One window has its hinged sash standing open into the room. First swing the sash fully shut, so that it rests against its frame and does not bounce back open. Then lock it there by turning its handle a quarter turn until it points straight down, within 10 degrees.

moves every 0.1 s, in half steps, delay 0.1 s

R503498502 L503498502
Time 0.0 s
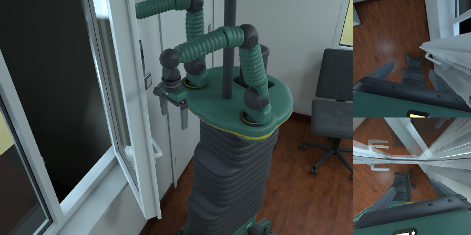C538 R439721620500600500437500578110e509656655 L484727535500600500437500578110e554658569

B500501498
B499504494
R503496499 L503496499 B497507488
B496511482
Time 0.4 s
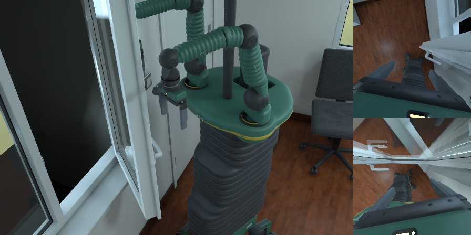C538 R439721621500600500438500579110e510656655 L483727536500600500438500578110e554658568

B495515476
B493519470
B492522464
B491525458
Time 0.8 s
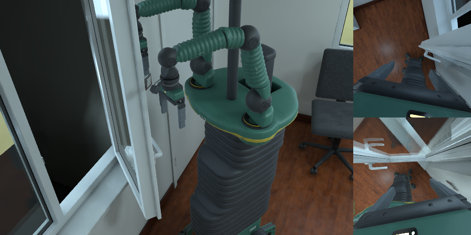C538 R446721626500600500445500583110e518656654 L482727537500600500444500583110e556658565

B490528453
B489531448
B489534444
B488537439
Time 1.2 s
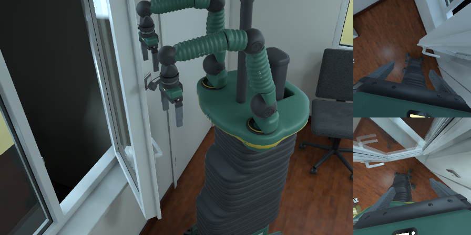C538 R459721634500600500458500591110e533656652 L482727541500600500457500590110e558658558

B488540435
B487542431
B486544427
B485546424
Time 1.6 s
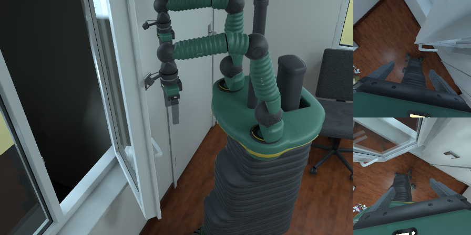C538 R477721642500600500477500597110e553656644 L481727546500600500477500597110e559658547

B485548422
B485549420
B485550418
B485551417
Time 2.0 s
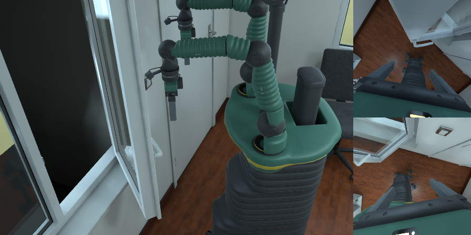C538 R502721646500600500501500600110e575656630 L482727552500600500501500600110e558658535

B485551416
B484552415
B484552415
B485551416
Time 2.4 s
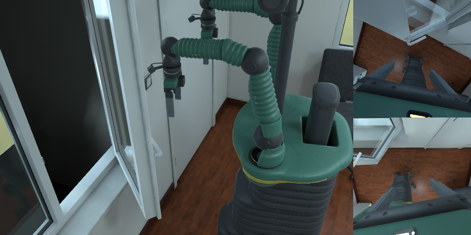C538 R527721644500600500526500596110e594656610 L485727558500600500526500597110e554658522

B485551417
B485550418
B485549419
B485548421
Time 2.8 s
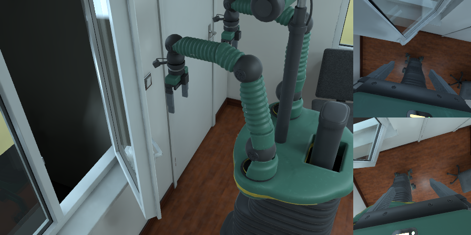C538 R551721635500600500550500587110e608656585 L488727562500600500549500587110e546658510

B485546424
B486544428
B487542431
B488540434
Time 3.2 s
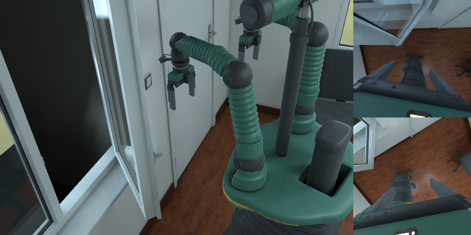C538 R571721622500600500568500573110e614656561 L493727566500600500568500573110e537658502

B488537438
B489535443
B489532448
B490528453
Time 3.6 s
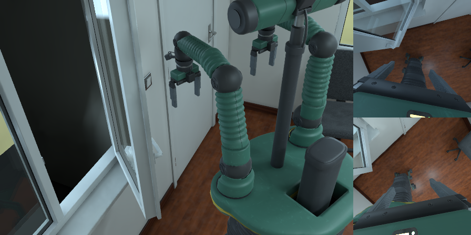C538 R583721609500600500580500559110e615656540 L496727568500600500580500560110e528658497

B491525458
B493522464
B494519469
B495515475
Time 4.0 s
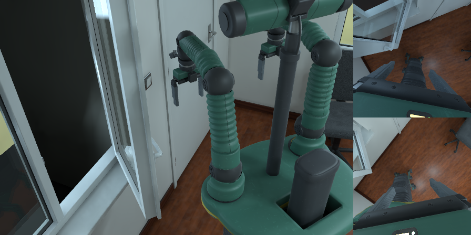C538 R590721599500600500587500549110e613656526 L499727569500600500587500549110e522658495

B495511481
B497507487
R507498498 B499504493
hold
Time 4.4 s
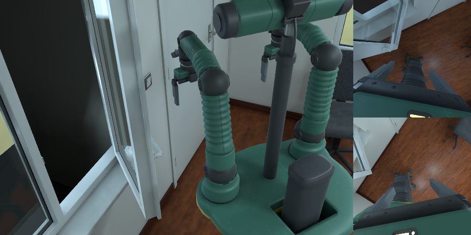C538 R593720594500600500590500544110e612656519 L500727569500600500589500545110e519658494

hold
hold
hold
hold
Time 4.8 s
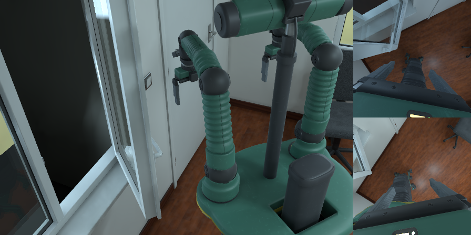C538 R593721595500600500590500544110e612656519 L500727570500600500589500545110e518658494

hold
hold
hold
hold
L494512498496500505460
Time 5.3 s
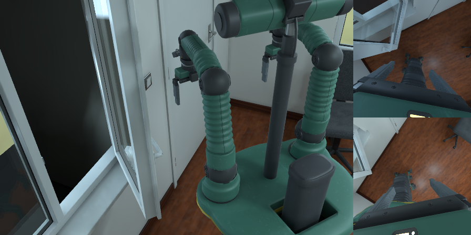C538 R593721595500600500590500544110e612656519 L500727570500600500589500545110e518658494

L489528501494500513460
L482544503489500522460
L478552503487500527469
L472560503484500530500
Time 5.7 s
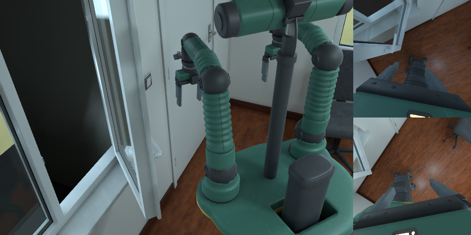C538 R593721595500600500590500544110e612656519 L498732570492600495589509545076e518659497

L468564502482500534500
L466564501482498536500
L466560501482498536500
L466556501482500536500
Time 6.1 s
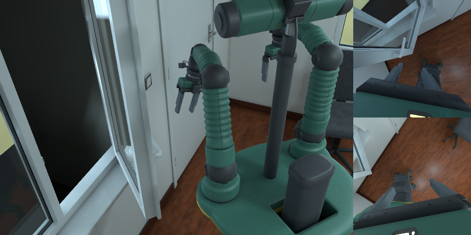C538 R593721595500600500590500544110e612656519 L492746571469594483583535542060e519663507

L464554501482500536500
L464550501482500534500
L464548501482500534500
L465546499482500536500
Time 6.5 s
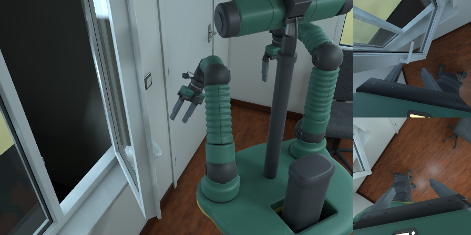C538 R593721595500600500590500544110e612656519 L485758572447580470571560536060e522671521

L465544499482500536500e514562566
L464542501482500534500e500568563
L464540501482500534500e490574562
L464538501482500536500e493580559
